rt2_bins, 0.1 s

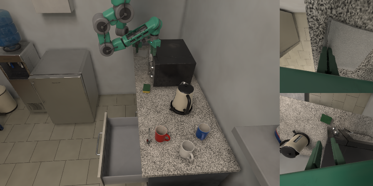R 215 -190 1266, 0 0 -100, -44 90 0, 28. L 123 478 903, -2 0 -100, 97 -24 -2, 2. Base. Camera 29 -1355 1953, 5 73 -69, 100 -6 1

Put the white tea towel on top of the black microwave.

0 128 128 128 128 128 128 187 130 128 136 128 128 128 252 128 128 128
